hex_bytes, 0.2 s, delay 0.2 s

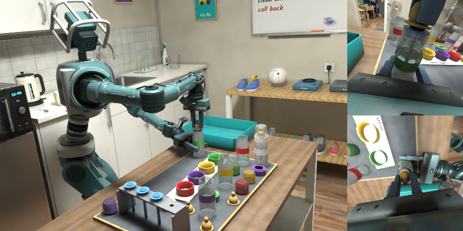R 71 459 1350, 0 100 -1, -87 0 50, 24. L 77 562 1341, 68 19 -71, -72 -2 -69, 52. Base. Camera 1421, -2 29 96, 100 8 0

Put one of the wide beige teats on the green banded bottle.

800800800800800800A4F80080080080080080094A800800800
